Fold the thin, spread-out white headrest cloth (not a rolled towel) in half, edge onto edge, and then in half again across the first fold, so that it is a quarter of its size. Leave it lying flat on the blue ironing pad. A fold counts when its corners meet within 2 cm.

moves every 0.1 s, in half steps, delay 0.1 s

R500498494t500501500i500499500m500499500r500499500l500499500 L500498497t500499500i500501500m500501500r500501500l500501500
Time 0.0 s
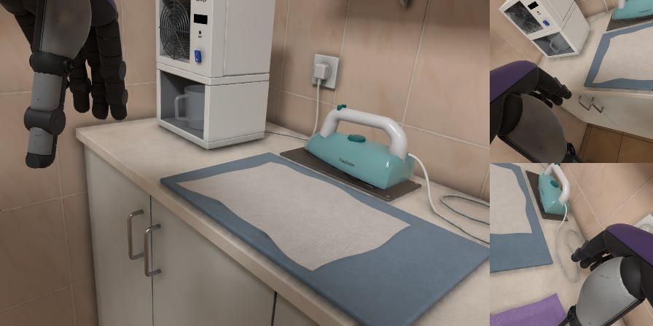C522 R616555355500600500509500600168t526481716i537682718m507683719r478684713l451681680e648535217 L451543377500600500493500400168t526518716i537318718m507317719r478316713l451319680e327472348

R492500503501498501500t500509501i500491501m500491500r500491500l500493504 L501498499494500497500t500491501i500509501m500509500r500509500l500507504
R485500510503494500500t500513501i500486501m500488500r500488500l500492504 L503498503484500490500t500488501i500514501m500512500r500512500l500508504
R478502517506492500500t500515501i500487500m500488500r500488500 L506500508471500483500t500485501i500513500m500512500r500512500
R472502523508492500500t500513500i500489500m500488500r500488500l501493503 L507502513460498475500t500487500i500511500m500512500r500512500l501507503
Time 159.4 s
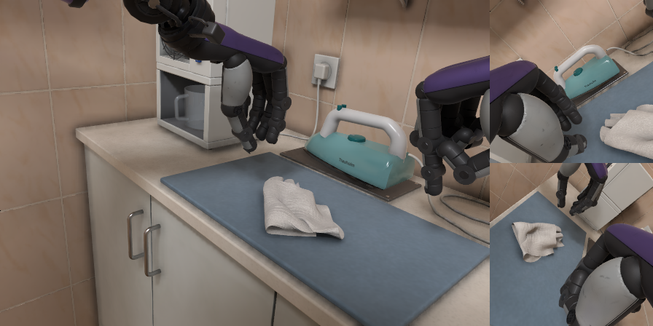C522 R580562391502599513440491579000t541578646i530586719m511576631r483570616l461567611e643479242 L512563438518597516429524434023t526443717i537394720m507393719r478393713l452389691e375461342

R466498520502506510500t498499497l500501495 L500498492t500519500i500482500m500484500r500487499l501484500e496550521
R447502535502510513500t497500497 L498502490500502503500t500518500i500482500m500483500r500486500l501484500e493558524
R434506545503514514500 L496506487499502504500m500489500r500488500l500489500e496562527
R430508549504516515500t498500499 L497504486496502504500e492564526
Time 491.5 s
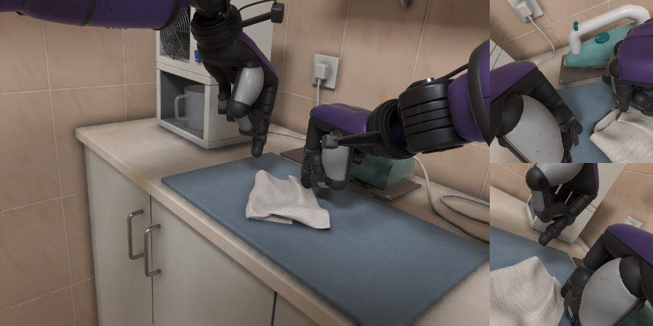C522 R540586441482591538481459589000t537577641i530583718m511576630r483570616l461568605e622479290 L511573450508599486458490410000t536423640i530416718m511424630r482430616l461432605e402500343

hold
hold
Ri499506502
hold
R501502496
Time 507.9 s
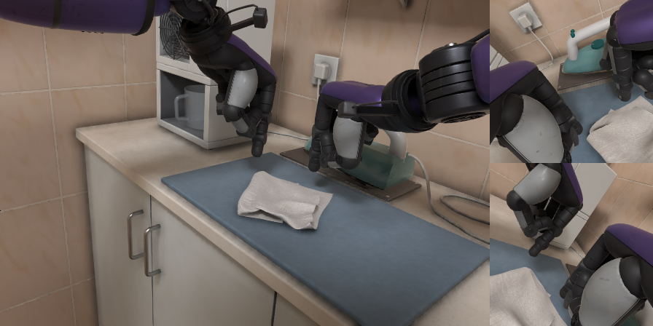C522 R543575438481591537480460589000t537577641i530581717m511576630r483570616l461568605e622469285 L511573449512599490453497412000t536423640i530416718m511424630r482430616l461432605e390500348

R499500501 L496500490497494506500
hold
hold
hold
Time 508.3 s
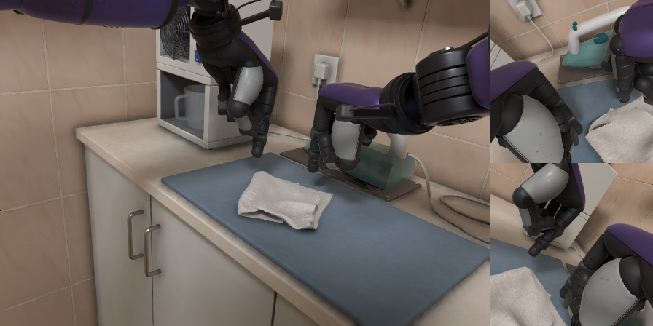C522 R542576439481591537480459589000t537577641i530581717m511576630r483570616l461568605e622471286 L511573449509598485457490410000t536423640i530416718m511424630r482430616l461432605e400500344

L497498489501500501500
hold
R497498500 L496496490
R493502507
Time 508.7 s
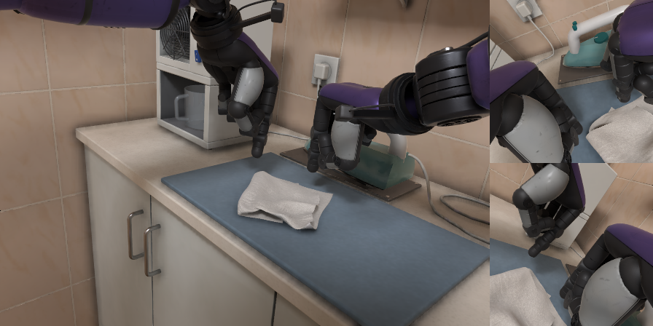C522 R542576439481591538480459589000t537577641i530581717m511576630r483570616l461568605e622471286 L511573449508599485457490410000t536423640i530416718m511424630r482430616l461432605e401500344

R486508514
R481516520
R479522519
R485528513503502500500
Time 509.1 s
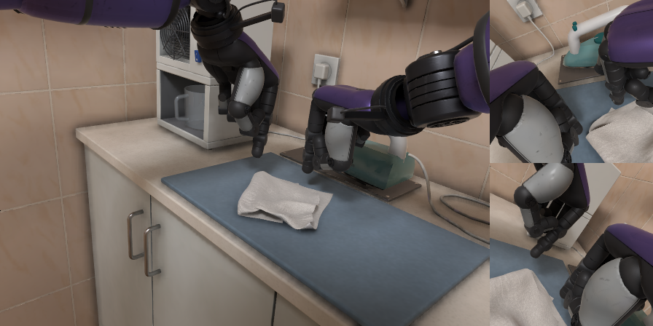C522 R540578443481591537480460589000t537577641i530581717m511576630r483570616l461568605e620472290 L512573449508599486457490410000t536423640i530416718m511424630r482430616l461432605e401500344

R490528507
R493522502
R496512499
hold
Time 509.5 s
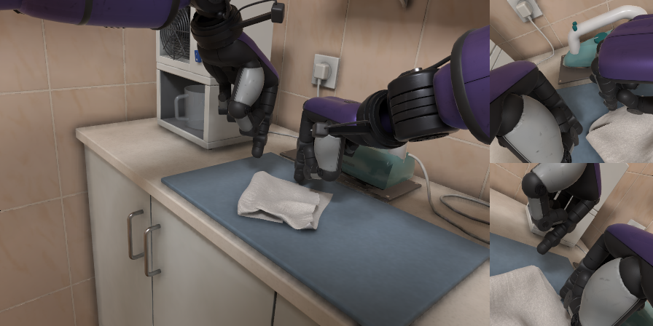C522 R537585445482591537481460589000t537577641i530581717m511576630r483570616l461568605e619478294 L512573449508599486457490410000t536423640i530416718m511424630r482430616l461432605e400500344

hold
hold
hold
hold
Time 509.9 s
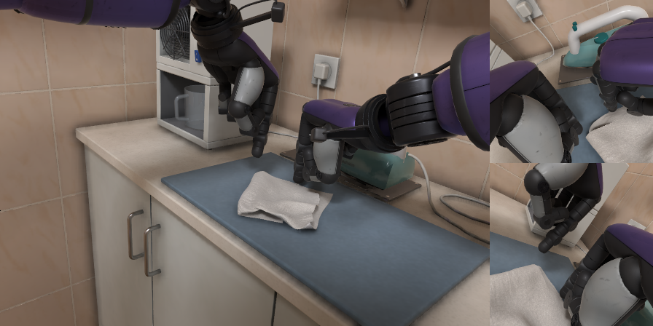C522 R537585445481591538481459589000t537577641i530581717m511576630r483570616l461568605e619480294 L512573449508599486457490410000t536423640i530416718m511424630r482430616l461432605e401500343

hold
R500500497
R500502497
R501504499
R501504499
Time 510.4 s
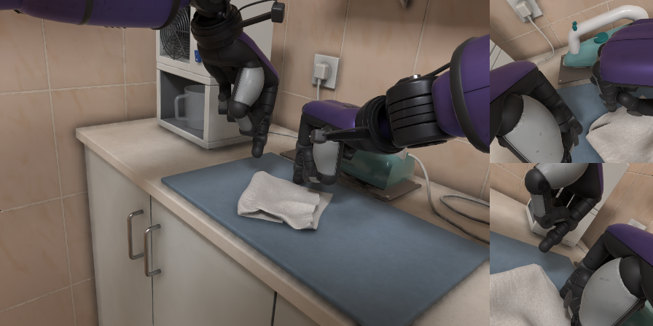C522 R537586445481591538481459589000t537577641i530581717m511576630r483570616l461568605e620481294 L511573449508599486457490410000t536423640i530416718m511424630r482430616l461432605e401500343

R500506497i499503501
Ri499504501
R500506497
Ri499504501
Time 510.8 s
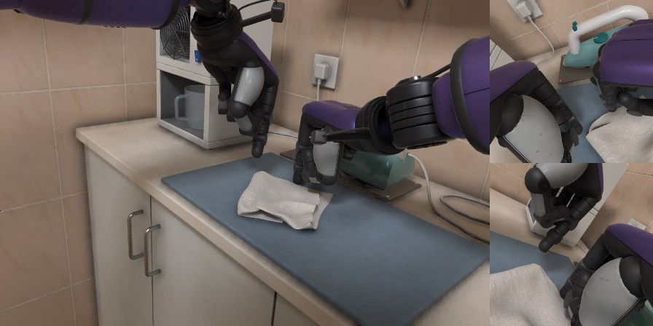C522 R537586445481590538481458589000t537577641i530581717m511576630r483570616l461568605e620481294 L511573449508599486457490410000t536423640i530416718m511424630r482430616l461432605e401500343

Ri499505502
Ri499506502
Ri499506502
hold
R501506499
R507506493
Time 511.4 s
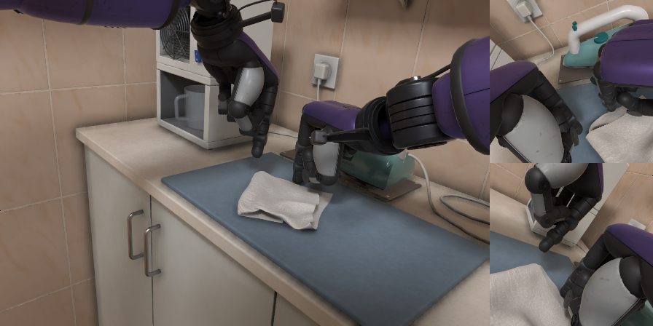C522 R537586445481590538481458589000t537577641i530584718m511576630r483570616l461568605e620481294 L511573449508599486457490410000t536423640i530416718m511424630r482430616l461432605e401500343

R514506483
R521504478
R522504477i500499500
R519506477i500497499
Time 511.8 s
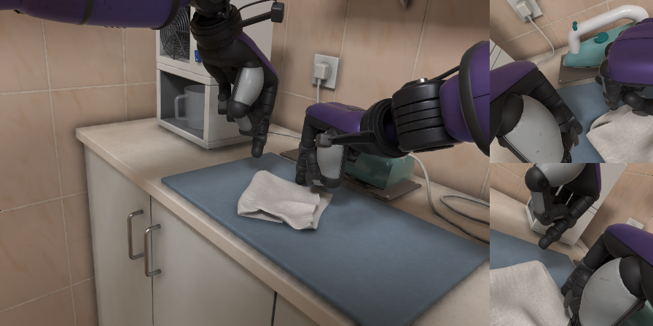C522 R539586443481590539481458589000t537577641i529589720m511576630r483570616l461568605e622482291 L511573449508599485457490410000t536423640i530416718m511424630r482430616l461432605e401500343

R519506477i501495499
R521506476i501494498
R522506477i501493498
R519504477i501495498
